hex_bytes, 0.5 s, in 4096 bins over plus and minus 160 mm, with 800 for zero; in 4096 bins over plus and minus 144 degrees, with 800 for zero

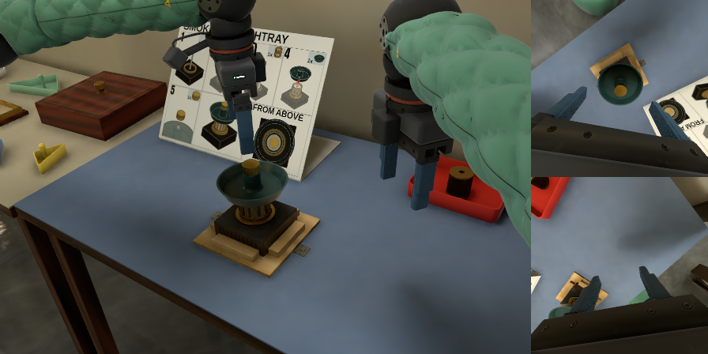R 162 373 527, 0 100 0, 31 0 -95, 68. L -63 345 667, 1 100 0, -20 0 98, 110. Base. Camera 570, -4 55 83, 100 7 0

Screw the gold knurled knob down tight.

80180080180080080062691B74F619800802800000800800800
